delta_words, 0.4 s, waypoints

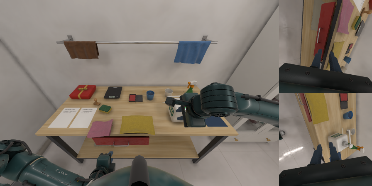R 176 325 263, -1 87 50, 0 -50 87, 23. L -151 564 178, -1 71 70, 1 -70 71, 23. Base. Head 0 38. Camera 1408, 0 62 79, 100 0 0

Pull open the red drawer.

R down 101 L down 101
